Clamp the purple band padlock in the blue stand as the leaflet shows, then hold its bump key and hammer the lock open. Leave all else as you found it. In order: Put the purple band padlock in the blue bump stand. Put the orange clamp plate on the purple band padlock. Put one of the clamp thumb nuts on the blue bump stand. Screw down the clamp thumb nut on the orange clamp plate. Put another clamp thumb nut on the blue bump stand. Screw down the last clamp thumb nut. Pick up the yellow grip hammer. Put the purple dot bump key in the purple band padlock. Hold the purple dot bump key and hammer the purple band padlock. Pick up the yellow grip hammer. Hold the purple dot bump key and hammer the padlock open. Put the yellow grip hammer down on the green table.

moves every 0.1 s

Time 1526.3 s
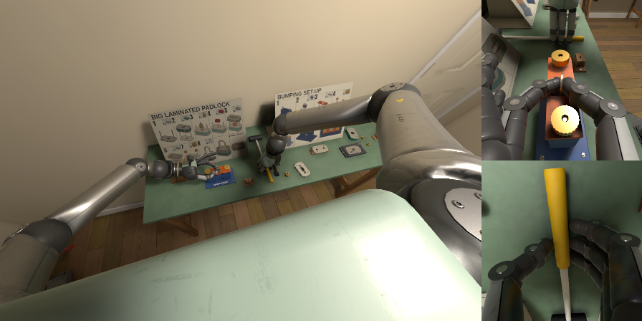C558 R536682351499600504403500475016t500482645i523517646m500516647r477516647e594566332 L473661338593533517516504401000t500507643i523423646m500494645r477422645e386602259 E484558

Rt500505500i500496500m500494499r500495500
Rt500500499i500496500m500499499r500499500
R500501500t500502499i500501500m500498499
Rt500510496i500497499m500493498r500495498
Rt500519492i500493497m500489496r500490496
Rt500525488i500488496m500486494r500487495
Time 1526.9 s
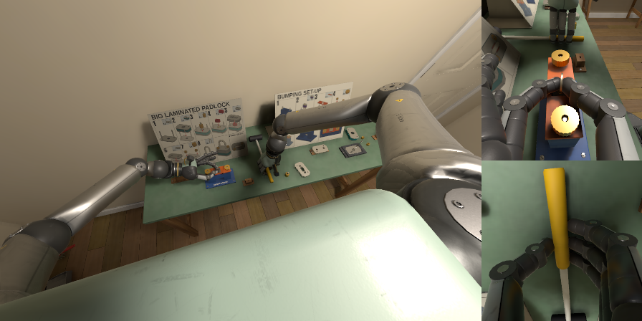C558 R536682351499600504403500475013t500484645i523515646m500514647r477515646e594566332 L473661338593533517516504401000t500507643i523423646m500494645r477422645e386602259 E484558

Rm500486494
Rt500523489
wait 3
R500498500499500503500
R501496500498500506500
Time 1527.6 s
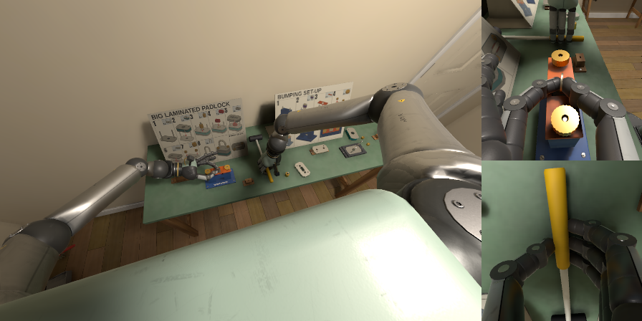C558 R536682351496600503403497475012t500484645i523514646m500514647r477514646e595565331 L473661338593533517516504401000t500507643i523423646m500494645r477422645e386602259 E484558

R502496501498500510500
R503497501498500513500
R504497500498499516500
R505496501497499518500
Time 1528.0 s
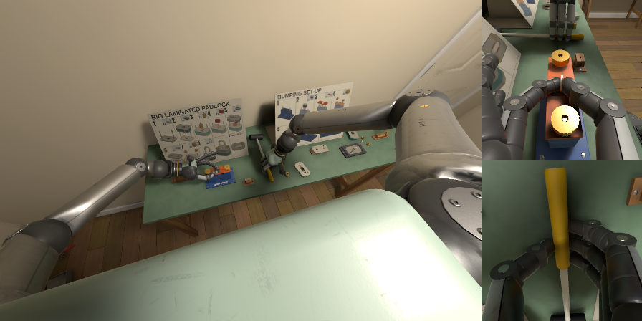C558 R536681351476597499406476475012t500484645i523514646m500514647r477514646e605565325 L473661338593533517516504401000t500507643i523423646m500494645r477422645e386602259 E484558

R506496501497499519500
R506496502496500520500
R506496501496499520500e516501485
R507495501496499519500e511503489
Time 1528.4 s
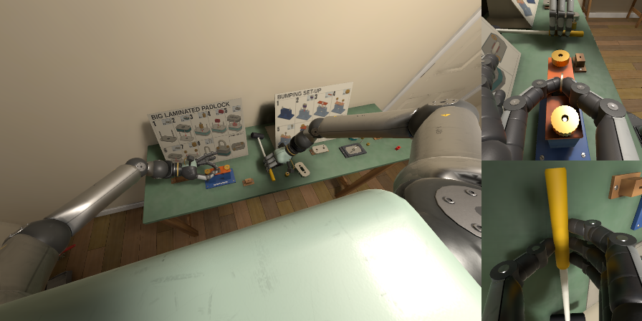C558 R539679352449586493417449476011t500484645i523514646m500514647r477514646e615566317 L472661338593533517516504401000t500507643i523423646m500494645r477422645e385602259 E484558

R507495501495499519500e506505493
R507495501494500519500e503508495
R507494501493500518500
R507493501492500518500
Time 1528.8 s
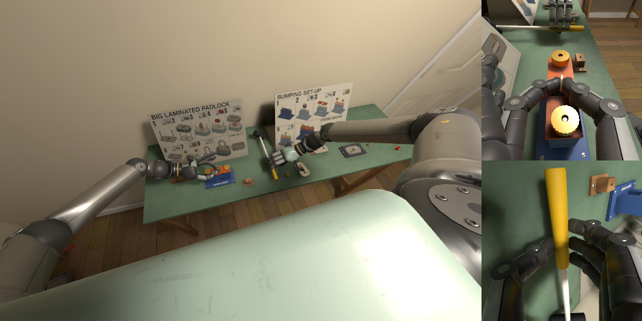C558 R541677353428568485435426483011t500484645i523514646m500514647r477514646e617568314 L472661338593533517516504401000t500507643i523423646m500494645r477422645e385602259 E484558

R506492501492500518500
R506492501491500518500
R505490501491501518500
R505489501490501517500
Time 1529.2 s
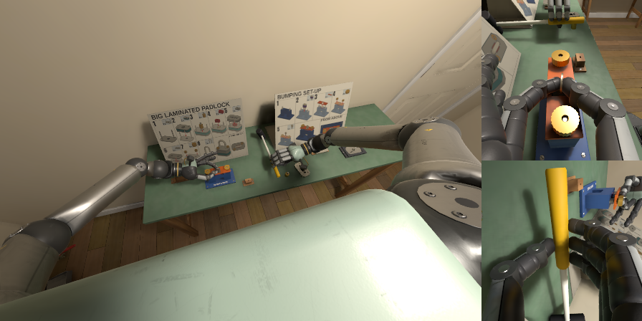C558 R544673354413544478456410495011t500484645i523514646m500514647r477514646e615576313 L473661338593533517516504401000t500507643i523423646m500494645r477422645e385602259 E484558

R505489501490501517500
R504488502490502517500
R505486501490502517500
R505483499491502517500
